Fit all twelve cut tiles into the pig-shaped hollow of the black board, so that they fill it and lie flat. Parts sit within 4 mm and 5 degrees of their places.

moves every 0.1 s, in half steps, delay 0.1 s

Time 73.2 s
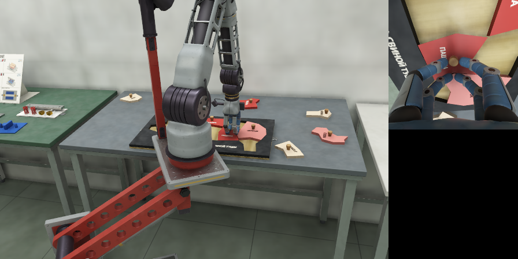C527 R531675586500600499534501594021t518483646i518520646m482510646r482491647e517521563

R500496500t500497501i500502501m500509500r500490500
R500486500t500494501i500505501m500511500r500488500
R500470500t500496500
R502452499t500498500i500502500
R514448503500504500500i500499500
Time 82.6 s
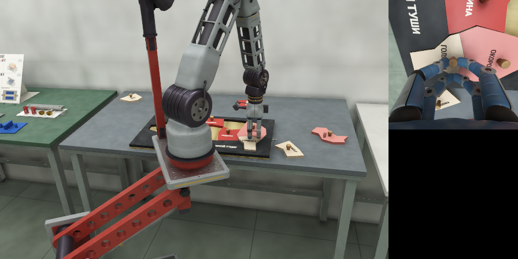C527 R552673570498600499520502598011t518487646i518514646m482505646r482496646e531520551

R500506500
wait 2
Rt500512495i500482492m500483491r500518490
Rt500501500i500498500m500498500r500502500
Rt500499500i500501500m500501500r500499500
hold
Rt500500499m500500499r500500499
Rt500499499i500500499m500500499r500500499
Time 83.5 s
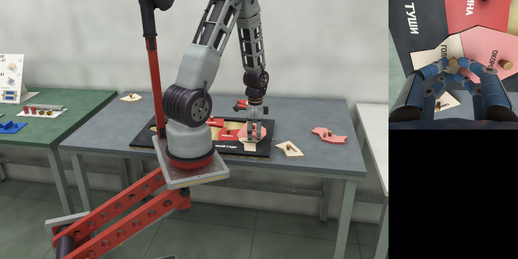C527 R552674570498600499520502598016t518484646i518516646m482508646r482493647e532521551

Rt500497500i500503500m500503500r500497500
Rt500496500
Rt500498500
Rm500505500r500495500
R500496500t500498500i500503500m500509500r500490499
R500488500t500495501i500506501m500511501r500487500
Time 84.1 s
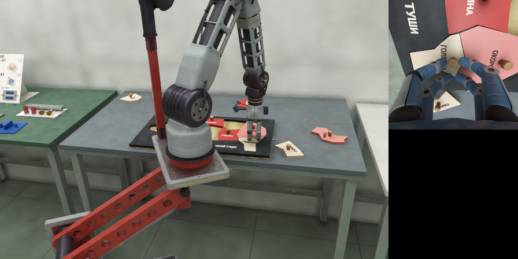C527 R552674570498600499520502598022t518481646i518519646m482512646r482489647e532521552

R500472500t500496500i500504500m500508500r500490500
R502452499t500499500i500502500m500505500
R514448500500498500500
R540462502500494500500i500499500
R574482505500488500500
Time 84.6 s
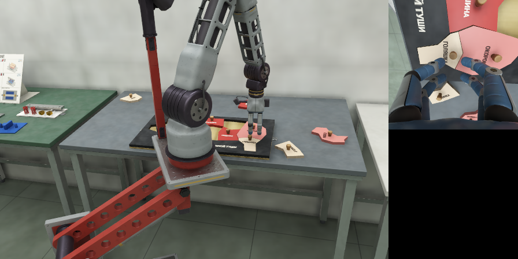C527 R553666570498600499520502598029t518478646i518523646m482522646r482478646e526516546

R608494505500484500500
R631500507499482498500
R641500507501480497500
R642500509501480497500
R642500509502480499500
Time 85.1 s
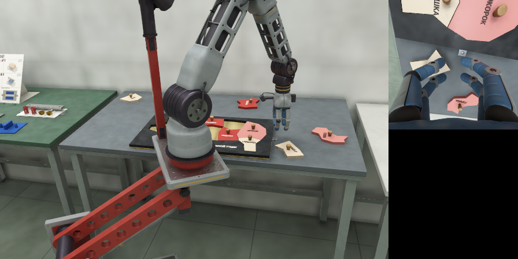C527 R583664572499600499504501600028t518478646i518522646m482523646r482477646e538521544

R642500509501480497500
R641498507501478497500
R639500508501478497500
R639506508502480499500
R627514507502482499500
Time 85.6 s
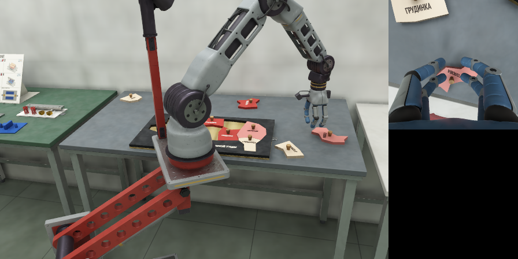C527 R618664574499600500486500599028t518478646i518522646m482523646r482477646e555534544

R601524506501486497500
R567526505501490497500
R534522503
R513512501
hold
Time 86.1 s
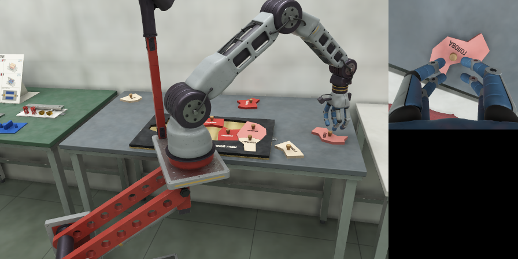C527 R637669575499600500477500597028t518478646i518522646m482523646r482477646e568549545

hold
hold
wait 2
R498508501
R498518501i500499500m500499500r500501500
R498528501t500504500i500496500m500495500r500505500
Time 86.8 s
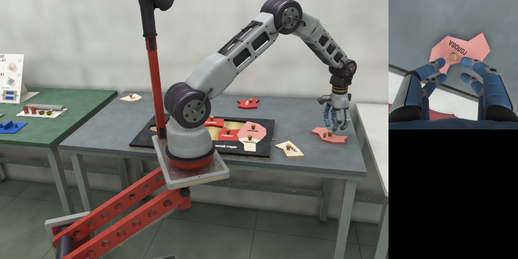C527 R637670575500600500477500597028t518478646i518522646m482523646r482477646e568549545

R500530500
R500526500t500504500i500496500m500495500r500505500
R500518500t500504500i500496500m500495500r500505500
Rt500504500i500496500m500495500r500505500
Rt500504500i500496500m500495500r500505500
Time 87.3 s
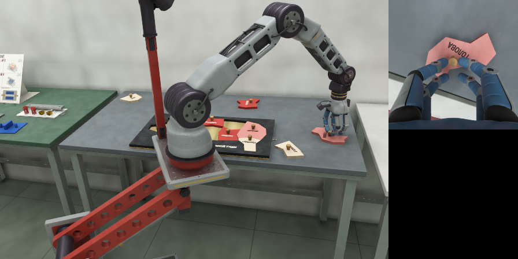C527 R637676575500600500477500597017t518484646i518517646m482516647r482484646e570552546

Rt500499500i500501500m500495500r500505500
Ri500501500m500495500r500505500
Rm500495500r500505500
Rm500495500r500505500
Rm500495500r500505500
